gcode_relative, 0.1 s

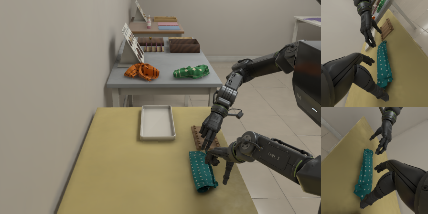R 427 -92 62, 34 5 -94, 33 93 17, 81, tips 13 -11 103, 19 89 104, 5 90 105, -8 34 55, -18 32 50. L 427 91 65, 30 -6 -95, -38 91 -18, 81, tips 13 10 103, 19 -89 104, 5 -89 105, -8 -34 56, -18 -33 50. Base. Camera 635 969 663, -3 -92 -39, -100 3 1

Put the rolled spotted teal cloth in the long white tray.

T1 G91 G1 X1.5 Y0.6 Z1.3 A1.4 B2.9 C-1.7 S80.6
T2 G91 G1 X1.5 Y-0.7 Z0.9 A-1.0 B2.9 C2.3 S80.6
